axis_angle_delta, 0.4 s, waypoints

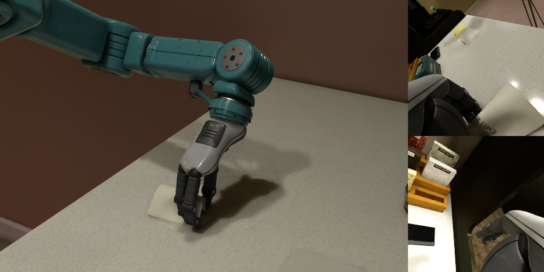R 483 52 214, 0 0 -100, 100 0 0, 96, tips 15 -12 123, 21 106 124, 4 106 125. L 193 507 16, 0 0 -100, -62 78 0, 29, tips 16 -27 123, 21 -69 125, 4 -73 125. Camera 855 221 470, -83 36 -42, 39 92 3

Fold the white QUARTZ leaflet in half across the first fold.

right position: 0.0 0.0 0.0
left position: 0.0 0.0 0.4; gripper: 1.8; thumb: 0.0 -0.6 -0.1; index: 0.0 0.6 -0.1; middle: 0.0 0.6 -0.1
